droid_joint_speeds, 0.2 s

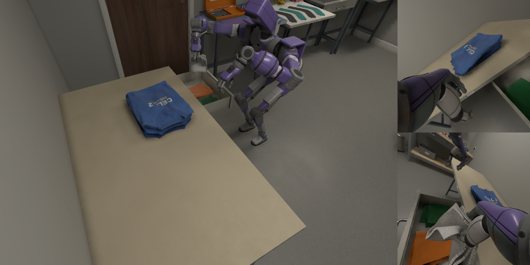R joints 125 45 -63 93 94 -79 -7, 588 -127 916, 0 -1 -100, 56 83 0, 5, tips 19 40 123, 23 59 126, 4 60 125, -13 55 122. L joints 130 54 -66 99 69 -87 41, 614 246 933, 0 0 -100, -100 0 0, 41, tips 15 -19 124, 21 -74 125, 4 -75 125, -13 -75 122. Torso joints 221. Base. Camera 1273 1102 1697, -34 -59 -73, -87 49 2

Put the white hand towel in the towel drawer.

[-0.04, -0.08, 0.00, -0.22, 0.20, -0.22, -0.60, 1.00, 0.000, 0.000, 0.000, 0.000, 0.000, 0.000, 0.000, 0.000, 0.000, 0.000, 0.000, 0.000, 0.00, 0.00, 0.00, 0.00, 0.00, 0.00, 0.00, 0.57, 0.000, 0.000, 0.000, 0.000, 0.000, 0.000, 0.000, 0.000, 0.000, 0.000, 0.000, 0.000, 0.000, 0.000, 0.000, 0.00]
